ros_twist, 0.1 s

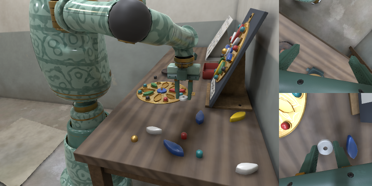R 454 -270 66, 0 -1 -100, 90 -43 0, 34. L 353 359 221, 1 0 -100, 0 100 0, 110. Base. Camera 281 -929 388, 1 91 -41, 100 -5 -8

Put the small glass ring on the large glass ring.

right_twist: {linear: {x: -0.072, y: 0.254, z: -0.003}, angular: {x: 0.00, y: 0.00, z: 0.00}}
right_gripper: {position: 0.028}
left_twist: {linear: {x: 0.000, y: 0.000, z: 0.000}, angular: {x: 0.00, y: 0.00, z: 0.00}}
left_gripper: {position: 0.110}
cmd_vel: {linear: {x: 0.000, y: 0.000}, angular: {z: 0.00}}
